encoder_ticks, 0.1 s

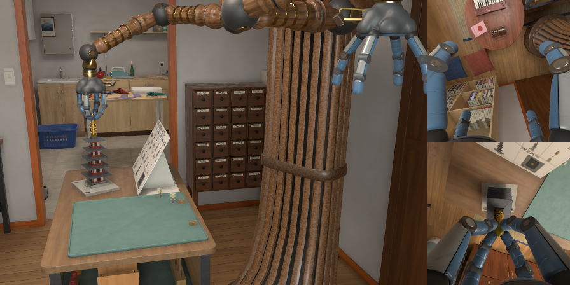R joints 91 95 -115 90 96 -65 -41, 479 -748 345, 0 0 -100, 79 61 0, 16, tips 0 -17 178, 17 0 178, 0 18 178, -18 0 178. L joints -15 88 74 117 -96 -105 -13, 471 564 607, 0 0 -100, 0 -100 0, 195, tips 0 110 179, 110 0 179, 0 -110 179, -110 0 179. Torso joints 600. Base. Camera 1467 983 721, -69 -67 -25, -70 72 1
3084,3128,734,3072,3137,1313,1581,16,0,-17,178,17,0,178,0,18,178,-18,0,178,1877,3054,2884,3384,951,851,1900,195,0,110,179,110,0,179,0,-110,179,-110,0,179,600,0,0,2048

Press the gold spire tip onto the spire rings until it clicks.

3084,3128,734,3071,3137,1313,1580,17,0,-18,179,19,0,178,0,19,178,-19,0,178,1876,3054,2884,3384,952,851,1900,195,0,110,179,110,0,179,0,-110,179,-110,0,179,600,0,0,2048
